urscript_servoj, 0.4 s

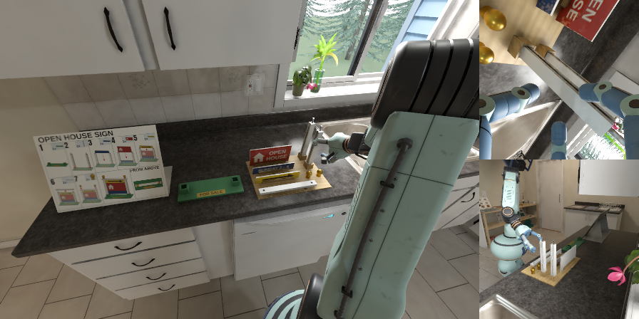R joints 70 18 116 91 38 -118, 314 -485 170, 70 -33 -64, 57 -28 77, 48, tips 0 -32 147, 28 16 146, -28 16 147. Torso joints 285. Base. Head -37 41. Camera 39 160 634, 60 -45 -66, -60 -80 0
servoj([1.2195, 0.3198, 2.0247, 1.5952, 0.6566, -2.0530])
rq_move(169)
set_thumb([0.000, -0.032, 0.147])
set_index([0.028, 0.016, 0.146])
set_middle([-0.028, 0.016, 0.147])
set_torso([0.285])
set_base([0.000, 0.000, 0.0000])
set_head([-0.6453, 0.7197])

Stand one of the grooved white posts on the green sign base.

servoj([1.1766, 0.4006, 1.9821, 1.6805, 0.6294, -2.1202])
rq_move(168)
set_index([0.027, 0.016, 0.147])
set_middle([-0.027, 0.016, 0.147])
set_base([0.000, 0.000, -0.0001])
set_head([-0.6434, 0.7197])
